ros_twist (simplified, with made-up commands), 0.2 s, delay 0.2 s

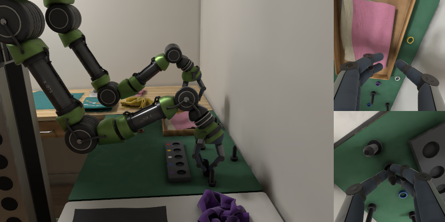R 623 -264 36, 0 0 -100, -92 39 0, 4, tips 0 -10 144, 12 10 147, -12 11 146. L 640 192 127, 12 0 -99, 98 16 12, 23, tips 0 20 145, 12 -19 146, -12 -20 146. Base. Camera 465 -1064 509, 3 94 -33, 100 -4 -2

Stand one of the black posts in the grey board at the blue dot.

right_twist: {linear: {x: 0.000, y: 0.000, z: 0.031}, angular: {x: 0.00, y: 0.00, z: 0.00}}
right_gripper: {position: 0.000}
right_thumb: {thumb_x: 0.000, thumb_y: 0.000, thumb_z: 0.000}
right_index: {index_x: 0.000, index_y: 0.000, index_z: 0.000}
right_middle: {middle_x: 0.000, middle_y: 0.000, middle_z: 0.000}
left_twist: {linear: {x: 0.000, y: 0.000, z: 0.000}, angular: {x: 0.00, y: 0.00, z: 0.00}}
left_gripper: {position: 0.023}
left_thumb: {thumb_x: 0.000, thumb_y: 0.000, thumb_z: 0.000}
left_index: {index_x: 0.000, index_y: 0.000, index_z: 0.000}
left_middle: {middle_x: 0.000, middle_y: 0.000, middle_z: 0.000}
cmd_vel: {linear: {x: 0.000, y: 0.000}, angular: {z: 0.00}}
